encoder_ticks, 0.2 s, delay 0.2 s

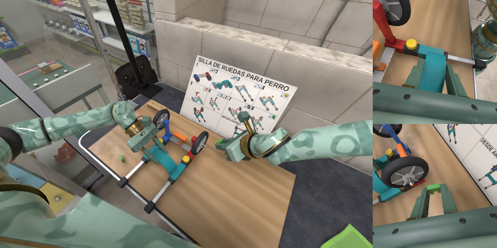R joints 107 17 -133 111 33 -27 -90, 455 22 132, 33 57 -76, 86 -51 -1, 23. L joints 28 61 -45 104 -92 80 -110, 348 218 88, -19 -75 -64, -97 24 0, 39. Torso joints 347. Base. Head 22 50. Camera 134 29 598, 59 24 -77, 38 -93 0
3260,2242,534,3305,2425,1735,1019,23,2365,2746,1531,3226,1000,2953,799,39,347,0,0,2048,2299,2619

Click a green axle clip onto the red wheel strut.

3260,2260,555,3296,2353,1892,877,13,2366,2745,1530,3225,998,2953,799,29,347,0,0,2048,2297,2619
